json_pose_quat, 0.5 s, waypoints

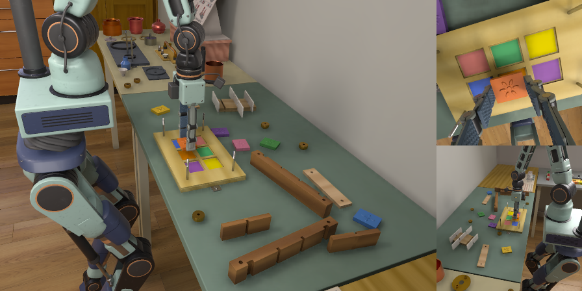R 290 -142 63, 0 0 -100, 0 -100 0, 52. Base. Camera 14 -968 564, 35 78 -51, 92 -38 6
{"arm": {"position": [0.290, -0.142, 0.063], "rotation": [0.000, 1.000, -0.002, -0.002], "gripper": 0.052}, "base": [0.000, 0.000, 0.000]}

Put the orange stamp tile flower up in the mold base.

{"arm": {"position": [0.288, -0.144, 0.060], "rotation": [-0.001, 1.000, -0.002, -0.012], "gripper": 0.042}}
